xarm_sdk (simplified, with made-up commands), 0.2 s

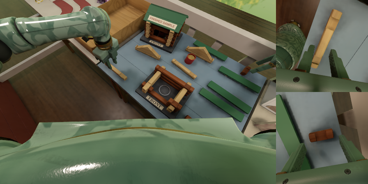R 442 -652 901, 15 14 -98, 66 -75 -1, 71. L 468 125 915, 0 0 -100, 82 -57 0, 33. Base. Camera 134 -2 1325, 39 -1 -92, -3 -100 0
right.set_servo_cartesian([442.5, -651.7, 900.7, -179.6, -11.7, 41.0])
right.set_gripper_position(548)
left.set_servo_cartesian([467.9, 125.5, 914.7, -180.0, 0.0, 55.1])
left.set_gripper_position(251)
base.move(0.0, 0.0, 0.0)

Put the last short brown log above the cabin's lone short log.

right.set_servo_cartesian([443.6, -650.3, 901.0, -179.8, -11.5, 41.0])
left.set_servo_cartesian([471.7, 120.6, 906.1, -180.1, -0.1, 48.2])
base.move(0.0, -0.1, 0.0)
